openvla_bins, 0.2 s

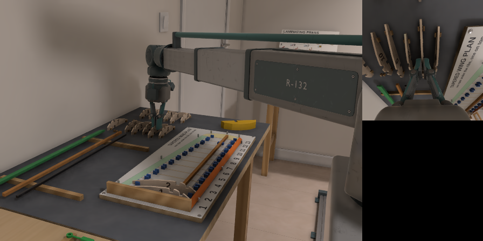R -81 14 1213, -5 97 23, 92 13 -36, 3. Camera 397, 2 -96 -29

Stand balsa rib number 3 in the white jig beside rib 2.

128 120 126 128 128 128 0
